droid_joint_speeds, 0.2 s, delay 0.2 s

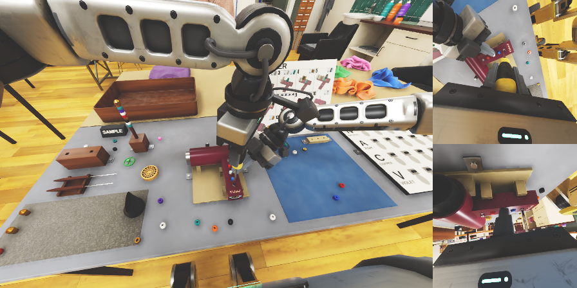R joints 93 56 -117 112 -49 44 103, 355 -106 74, -18 69 -70, -97 -25 -1, 0. L joints 109 0 -92 100 -72 85 -29, 309 -84 206, 0 0 -100, -79 61 -1, 29. Torso joints 384. Base. Head -8 47. Camera 118 -10 454, 68 -9 -73, -13 -99 0

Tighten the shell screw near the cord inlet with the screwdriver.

[0.00, 0.00, 0.00, 0.00, 0.00, 0.00, 0.00, 1.00, -0.21, 0.01, 0.18, -0.03, -0.16, 0.18, -2.21, 0.82, 0.000, 0.000, 0.000, 0.00, 0.00, 0.00]
